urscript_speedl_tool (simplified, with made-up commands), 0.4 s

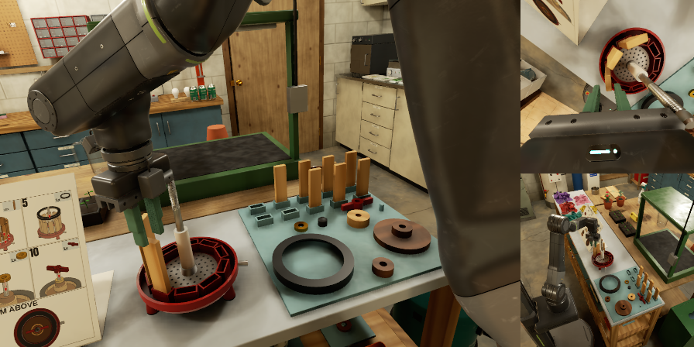R -204 283 428, 0 100 0, 44 0 90, 26. Base. Camera 471, -3 41 91, 100 7 0

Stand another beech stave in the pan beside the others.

speedl(in_tool([-0.140, 0.050, -0.023, 0.00, 0.00, -0.29]), a=5)
rq_move(177)
set_base([0.000, 0.000, 0.000])
